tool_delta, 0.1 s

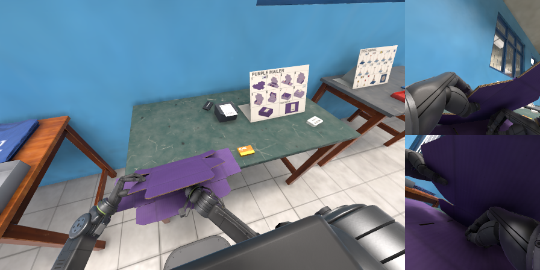R -136 578 266, -61 71 36, -35 -65 68, 0, tips 11 38 104, 19 42 106, 3 42 105, -11 44 101, -23 40 92. L -226 493 218, 87 24 43, 21 60 -77, 0, tips 11 -30 104, 17 -40 105, 3 -43 104, -14 -44 104, -24 -42 92. Base. Camera 1372, 0 74 68, 100 0 0

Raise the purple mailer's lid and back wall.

R497497504501500500501t502506498i499494498m500496499r500500500l500500500 L500478500495506485500t505482493i500505498m500502499r506514493l502502500 B500500500
